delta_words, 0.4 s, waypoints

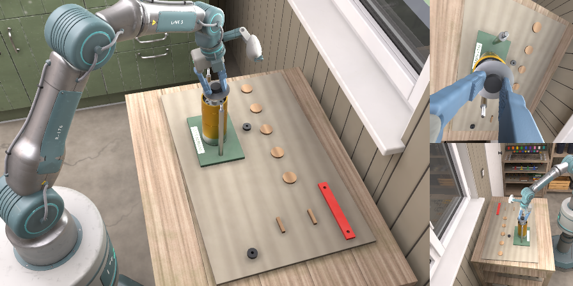R 19 924 1000, 17 98 5, 95 -18 24, 31. Base. Camera 1182, 0 77 64, 100 0 0

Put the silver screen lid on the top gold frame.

R left 3 down 16 away 4 tipaway 0 close 11 B500500500
